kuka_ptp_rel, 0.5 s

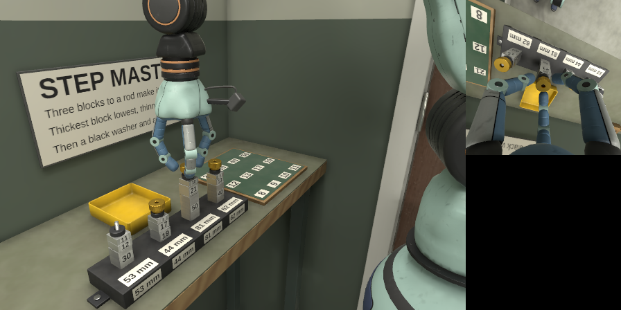R joints -16 7 116 -3 48 -63, 376 110 125, 0 0 -100, 14 99 0, 32, tips 0 -24 146, 21 12 146, -21 13 146. Torso joints 271. Base. Camera 12 482 354, 54 -75 -38, -82 -58 -1

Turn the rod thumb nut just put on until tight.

PTP_REL {A1 0.08, A2 -0.07, A3 0.08, A4 0.18, A5 -0.09, A6 -62.73}
GRIP(32.2)
